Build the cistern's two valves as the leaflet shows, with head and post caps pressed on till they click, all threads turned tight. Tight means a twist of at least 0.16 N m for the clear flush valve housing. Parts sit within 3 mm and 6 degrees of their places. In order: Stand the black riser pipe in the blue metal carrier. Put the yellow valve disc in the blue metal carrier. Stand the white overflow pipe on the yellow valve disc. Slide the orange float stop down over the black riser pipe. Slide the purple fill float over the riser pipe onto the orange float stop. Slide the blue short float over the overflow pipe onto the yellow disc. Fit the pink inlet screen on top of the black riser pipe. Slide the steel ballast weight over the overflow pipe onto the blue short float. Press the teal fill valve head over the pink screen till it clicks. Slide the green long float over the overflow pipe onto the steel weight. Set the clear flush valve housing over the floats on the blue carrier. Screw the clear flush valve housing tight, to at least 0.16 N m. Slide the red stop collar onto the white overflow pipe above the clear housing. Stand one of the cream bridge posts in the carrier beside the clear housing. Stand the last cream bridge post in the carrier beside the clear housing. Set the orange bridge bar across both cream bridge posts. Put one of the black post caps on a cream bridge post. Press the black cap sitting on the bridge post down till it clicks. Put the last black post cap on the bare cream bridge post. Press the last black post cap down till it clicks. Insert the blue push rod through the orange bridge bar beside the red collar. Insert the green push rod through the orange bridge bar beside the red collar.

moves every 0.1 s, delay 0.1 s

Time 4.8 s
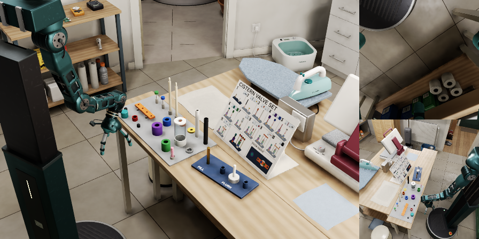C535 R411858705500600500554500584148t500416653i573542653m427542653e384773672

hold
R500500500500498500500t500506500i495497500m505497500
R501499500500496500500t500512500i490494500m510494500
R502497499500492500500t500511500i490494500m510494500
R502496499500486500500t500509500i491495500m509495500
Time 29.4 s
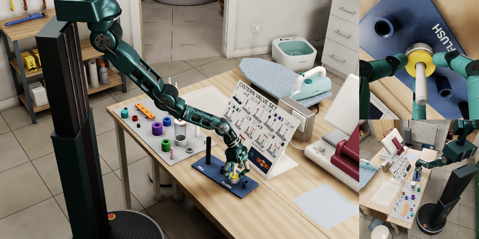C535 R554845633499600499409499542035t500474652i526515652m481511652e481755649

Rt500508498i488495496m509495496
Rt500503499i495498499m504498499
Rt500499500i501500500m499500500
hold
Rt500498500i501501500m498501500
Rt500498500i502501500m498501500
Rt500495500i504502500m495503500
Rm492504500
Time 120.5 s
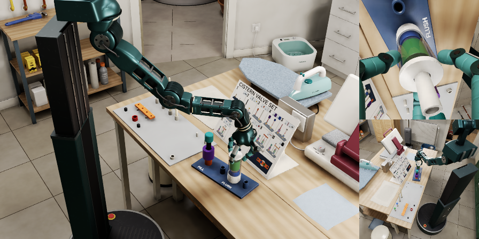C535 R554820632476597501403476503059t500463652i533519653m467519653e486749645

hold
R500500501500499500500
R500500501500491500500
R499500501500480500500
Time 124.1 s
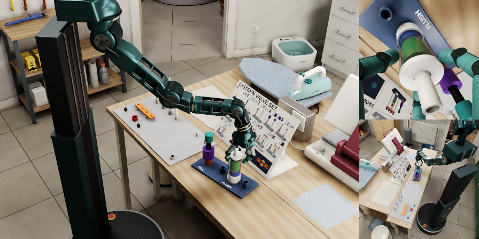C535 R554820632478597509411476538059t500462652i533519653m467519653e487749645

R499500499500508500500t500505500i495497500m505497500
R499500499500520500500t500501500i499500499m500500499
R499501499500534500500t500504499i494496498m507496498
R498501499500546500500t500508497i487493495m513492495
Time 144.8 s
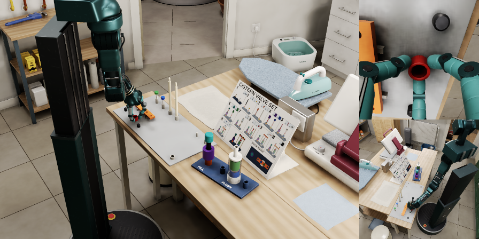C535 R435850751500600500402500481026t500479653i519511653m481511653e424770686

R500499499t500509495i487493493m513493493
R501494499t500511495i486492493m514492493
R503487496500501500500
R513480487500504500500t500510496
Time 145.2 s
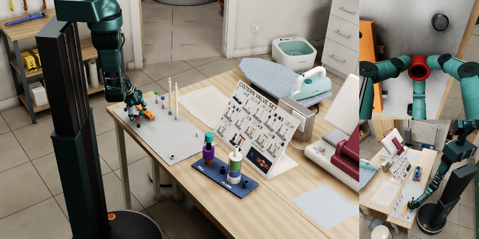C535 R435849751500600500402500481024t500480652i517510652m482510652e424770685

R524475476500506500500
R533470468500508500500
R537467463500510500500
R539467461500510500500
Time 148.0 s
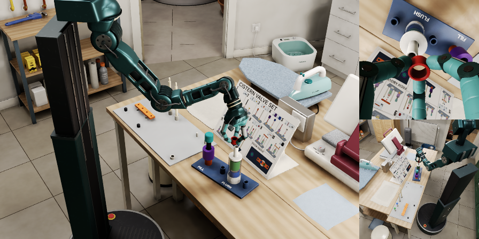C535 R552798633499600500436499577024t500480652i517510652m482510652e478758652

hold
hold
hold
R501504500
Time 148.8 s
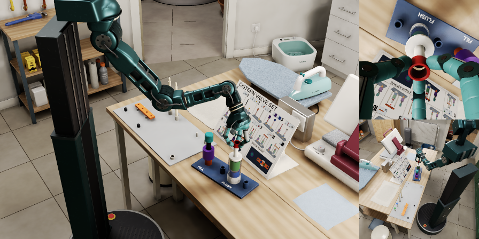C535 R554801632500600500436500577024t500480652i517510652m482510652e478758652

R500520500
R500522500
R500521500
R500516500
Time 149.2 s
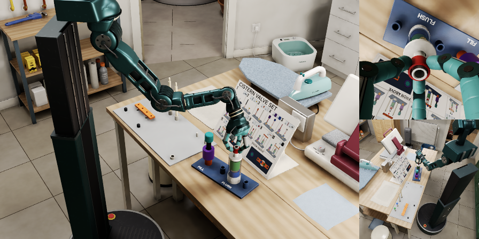C535 R553809632499600500437500578024t500480652i517510652m482510652e477758652

R500510500
hold
R500501500
hold
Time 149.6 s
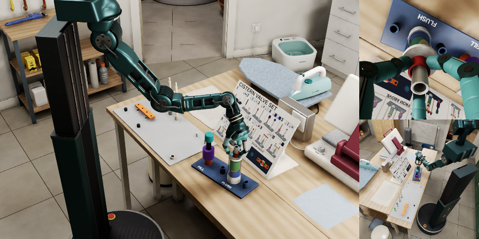C535 R554814632500600500437500578024t500480652i517510652m482510652e477758652

hold
Rt500505498i493496497m506496497
Rt500501500i499500500m501500500
Rt500499500i501500500m499500500
Rt500498500i501501500m499501500
Rt500498500i502501500m498501500
R500501500t500497500i502501500m498501500
Rt500495500i505503500m496502500
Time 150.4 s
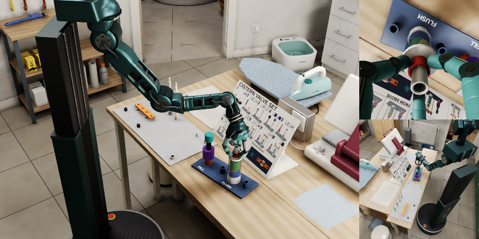C535 R554814632500600500437500578028t500477652i519511653m480511652e477759652

hold
hold
hold
R500496500
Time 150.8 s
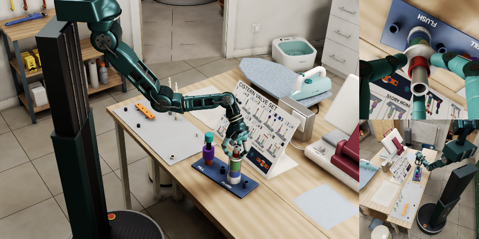C535 R554814632500600500437500578038t500473652i524514653m477513652e477759652

R500490500
R499480502500499500500
R498467505500498500500
R491466517500494500500t500505500i495497500m504498500
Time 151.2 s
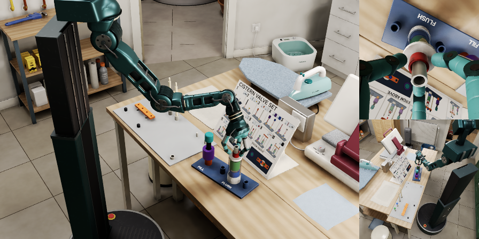C535 R553810633500600500437500577038t500472652i524514653m476514652e477759652

R481475535500487500500
R473486548500482501500t500505500m504498500
R470492553500480501500t500502499i497498499m503498499
R470495555501479500500t500506498i492496497m508496497
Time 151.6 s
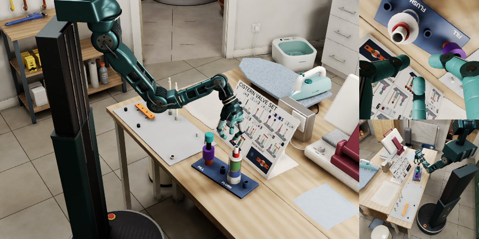C535 R546798646500600500424500565029t500477652i520512653m480512652e471763657

R471496554501479500500t500501499i498499499m502499499
R471496554501480501500t500504499i494497498m505497498
R471496554500480501500t500498502i503502502m497502502
R471497554500479501500
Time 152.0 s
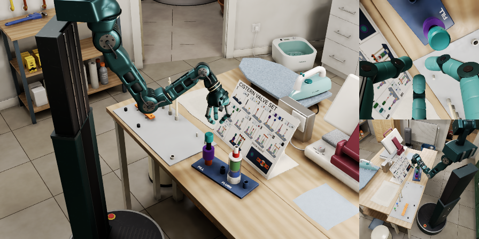C535 R533796670500600500408500539020t500480651i516509651m484509651e459768664

R471496554501479501500m497502502
R470496554501480500500t500499500
R471496554501480500500
R471496554501480501500
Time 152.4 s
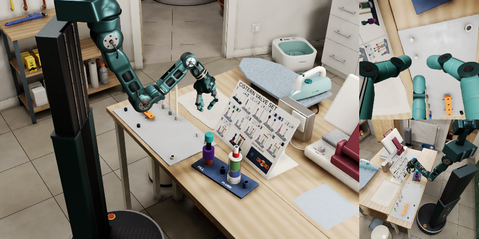C535 R521794694501600499400501508025t500479653i518510653m482510652e452770670

R471495554501480501500
R471495554500480500500
R471496553500480500500
R471496553501480501500
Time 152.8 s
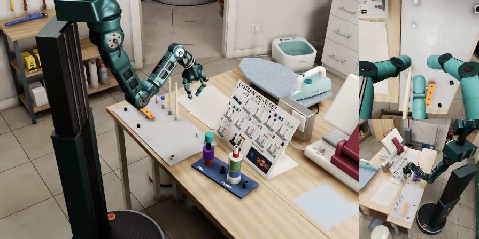C535 R508792718500600499403500478026t500479652i518511653m482511652e449770677

R471496554501480501500
R473496550501481500500
R476496544501483500500
R482498533501487500500
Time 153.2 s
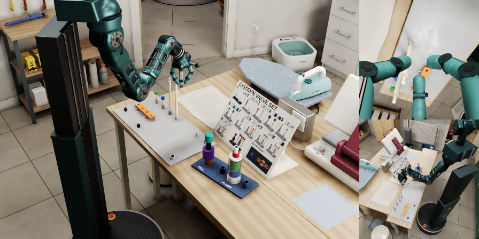C535 R495791741500600499414500450026t500479652i518511653m482511652e447767686

R490503520500493501500
R495504509501497501500
R498502502501499500500
hold
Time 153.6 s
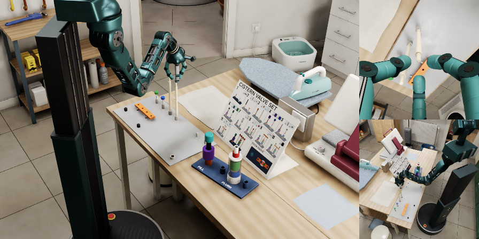C535 R490791751500600500421500439026t500479652i518511653m482511652e447765691

hold
hold
R501506500t500502499i497498499m502499499
R501514500t500506498i492495497m507496497
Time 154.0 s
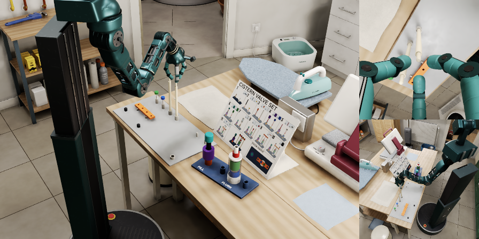C535 R490791751500600500421500439026t500479652i518511653m482511652e446766691

R501526500t500502500i497498499m502499499
R501536500t500505498i493496496m507496497
R500538500t500498501i503502501m497501501
R500534500t500500501i501500502m499501502
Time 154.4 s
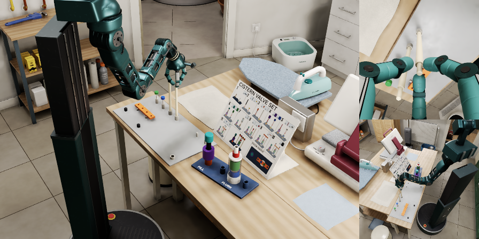C535 R490802751500600500421500439016t500482651i513507651m486508651e445767687

R500525500t500501502i500500503m500500503
R500515499t500503501m502499501
R500507500t500505500i496497500m504498500
Rt500506500i495497500m505497500
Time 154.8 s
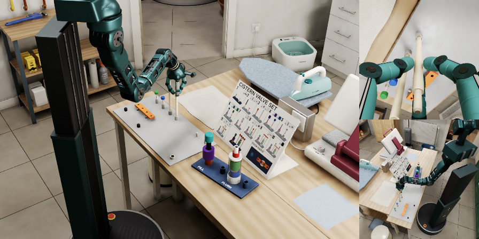C535 R490813751500600500421500439015t500484653i513507653m486508653e443769685

Rt500505500i495497500
Rt500502499i496498498m503498498
R499499500t500507495i490494493m510495493
R500493500t500512493i485491489m515491490
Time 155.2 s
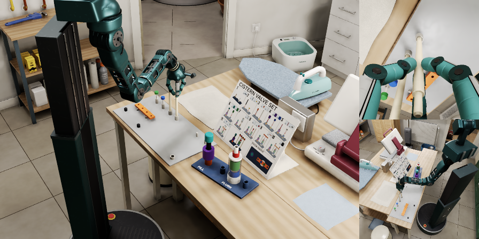C535 R490814751500600500421500439010t500487654i511506654m488507654e443769685

R501484499t500513493i484491489m516491490
R504471497500501501500
R509462492500503501500
R524464478500509500500
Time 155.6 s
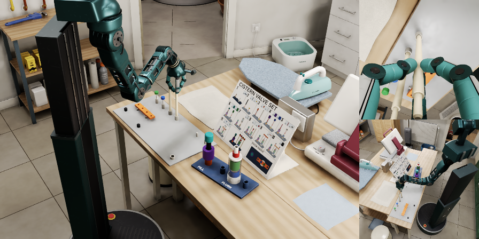C535 R491807751500600500421500439007t500488652i509505652m489506652e444768686

R538472465500515500500
R544477459499518500500
R544479456499518500500
R542480455499518500500
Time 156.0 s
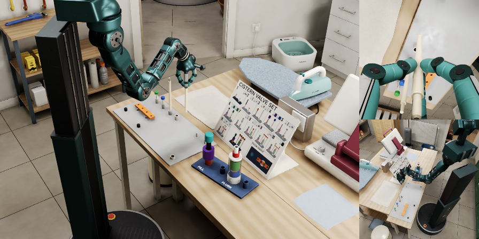C535 R505793737500600500410500456007t500488652i509505652m489506652e451766685

R540481455499519500500
R538482453500519500500
R538482451500519499500
R537483450499519499500
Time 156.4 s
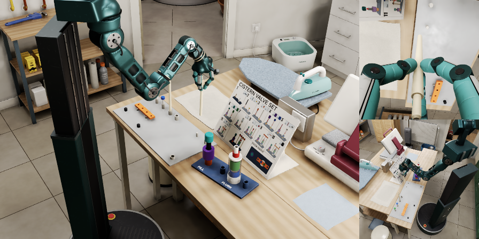C535 R523785717499600501402499483007t500488652i509505652m489506652e461764682

R535485449499519500500
R533486447499519500500
R531486446499519500500
R530487445499519500500
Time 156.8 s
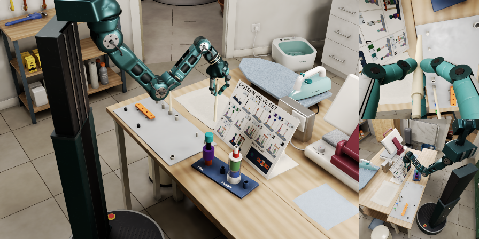C535 R538778694500600500401500512007t500488652i509505652m489506652e472760676

R528489444500520499500
R526490443500520499500
R525491442499519500500
R523492441499519500500
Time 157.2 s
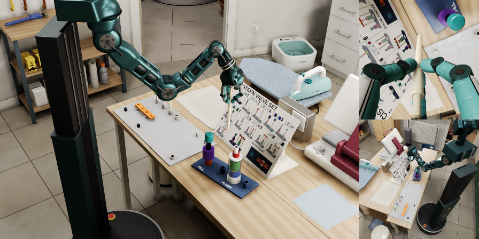C535 R550773669500600501409499541007t500488652i509505652m489506652e482754667

R521493440499519499500
R518494439499519499500
R516497439500519500500
R515505441500518500500
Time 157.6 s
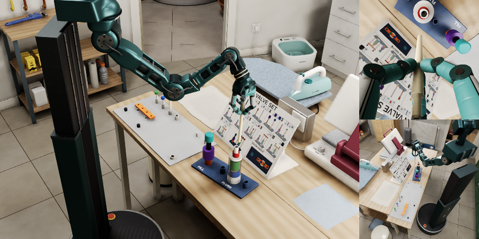C535 R559770643500600500424500565007t500488652i509505652m489506652e490747655

R512517446499516499500
R507537466499510499500
R503554487499504499500
R501558499
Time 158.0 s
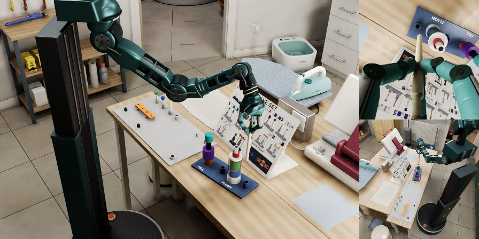C535 R564778621500600501441499581007t500488652i509505652m489506652e493742645

R500551503
R500536503i486492491m515490490
R499522501500500500500
R500509500
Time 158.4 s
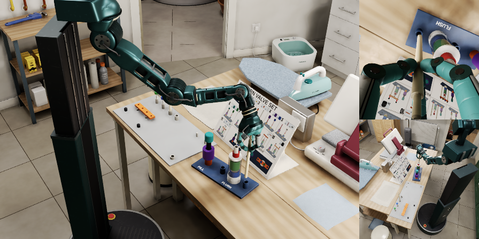C535 R565799620500600500442500581007t500488652i509505652m489506652e490746646

hold
R500500501
hold
hold
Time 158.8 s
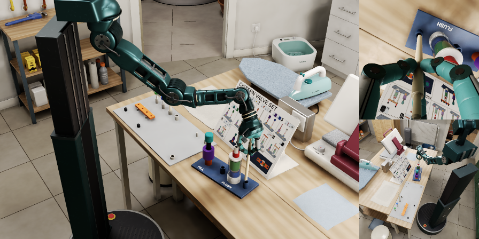C535 R565802620500600500442500581007t500488652i509505652m489506652e489746646

hold
R499503500499500499500
R499507501499500498500m515490490
R499510501m515490490
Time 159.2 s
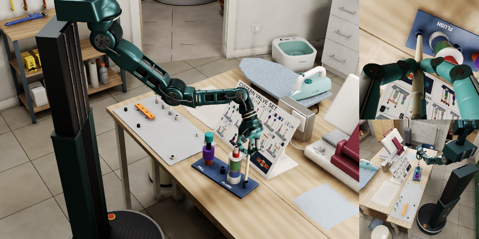C535 R565802620500600499442501581007t500488652i509505652m489506652e489747646

R499511500m515490490
R499515500m515490490
R500518500m515490490
R501516500m515490490
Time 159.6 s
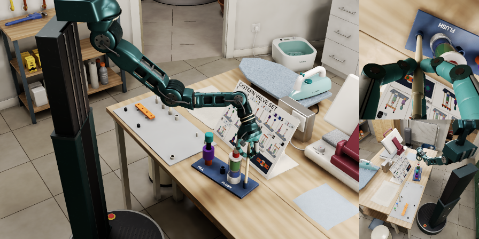C535 R564808621501600499442502581007t500488652i509505652m489506652e488748646

R500510500m515490490
R500505500m515490490
Rm515490490
Rm515490490
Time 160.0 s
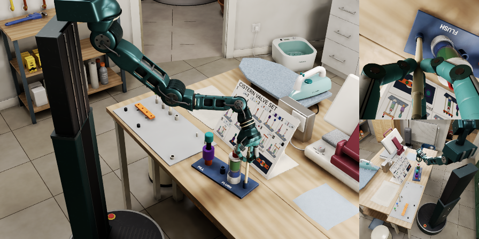C535 R564813620502600499442502581007t500488652i509505652m489506652e489748646

Rm515490490
Rt500509495i489494494m511492493
Rt500503498i496498498m504497498
Rt500499500i501500500m499500500
Rt500499500i501501500
Rt500498500i501501500m499501500
Rt500498500i502501500m498501500
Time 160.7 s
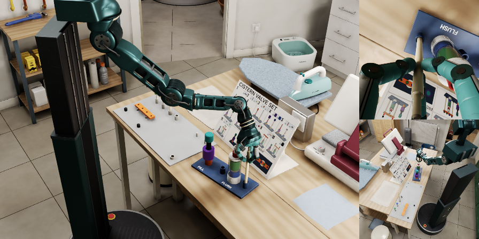C535 R564813621502600499442502581011t500485652i511507652m487507652e489747646

Rt500495500i505503500m496502500
Rm496502500
hold
hold
R500499500
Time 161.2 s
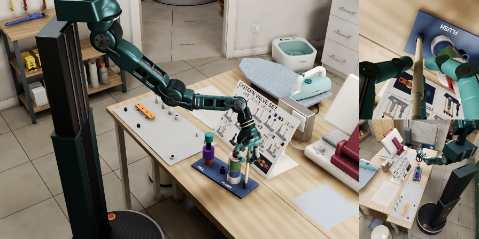C535 R564813620502600499442502581021t500481652i516509652m484509652e489748646

R500493500
R500485500
R500471500
R500458501
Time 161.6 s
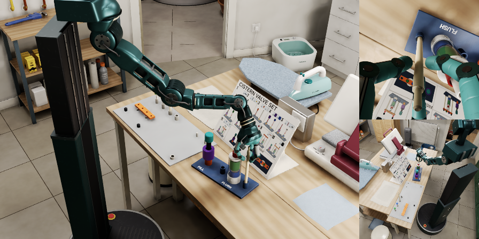C535 R564810620502600499442502581022t500481652i516509652m483510652e488748646

R498447503
R495444508500498500500t500498500i502501500m498501500
R486459524500493501500
R475478542500489501500
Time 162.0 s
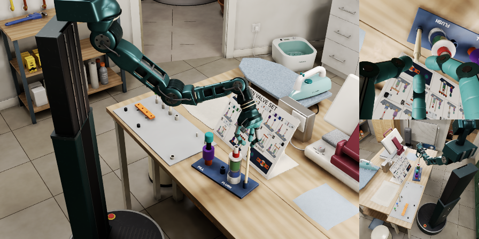C535 R564788622502600499441502581022t500480652i516510652m483510652e489748647

R469493552500486501500
R468500555500485501500
R468504555500485501500
R468505555500485501500
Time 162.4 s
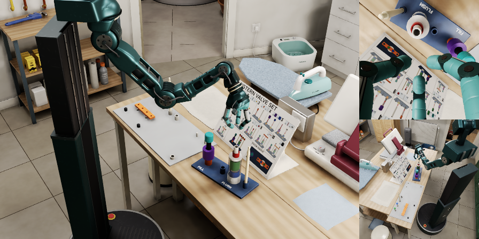C535 R552782643502600499427503568026t500479652i518510652m481511652e479757656

R468504554500485501500
R468504554500485502500
R468504555501485501500
R468504555501485501500
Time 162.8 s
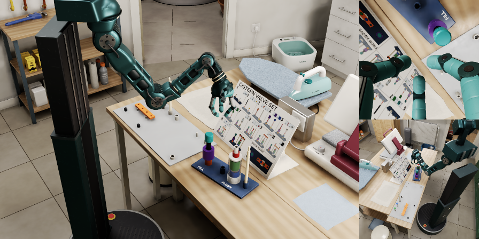C535 R538784666502600498413502550026t500479652i518510652m481511652e468764665

R467504554500485501500
R468503554500485501500
R468503554501486501500
R469503554501486501500
